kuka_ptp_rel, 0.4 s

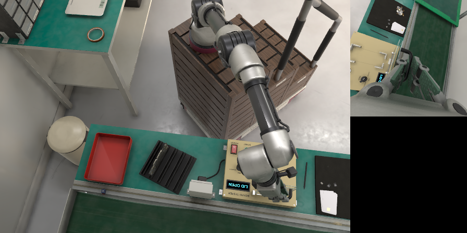R joints -66 55 36 24 71 105, 569 686 290, -22 44 -87, 70 69 17, 10. Camera 877 673 1319, -18 -38 -91, -81 58 -8

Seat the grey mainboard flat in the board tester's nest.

PTP_REL {A1 0.61, A2 -1.29, A3 0.00, A4 0.02, A5 1.42, A6 -0.04}
GRIP(23.8)
